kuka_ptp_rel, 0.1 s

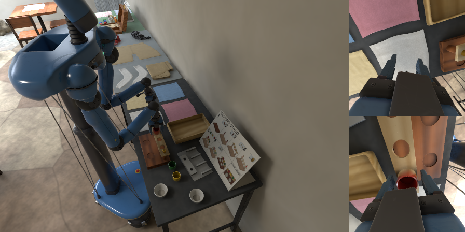R joints -46 2 107 0 -110 118, 331 47 932, 0 0 -100, -95 -31 0, 72. L joints 22 -23 136 5 -106 -29, 294 282 962, 14 -4 -99, -14 -99 2, 55. Torso joints 781. Base. Camera 481 -965 2015, -1 73 -68, 100 -1 -3

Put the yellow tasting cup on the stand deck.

R: PTP_REL {A1 -0.05, A2 -0.07, A3 0.16, A4 0.00, A5 -0.13, A6 0.05}
R: GRIP(76.5)
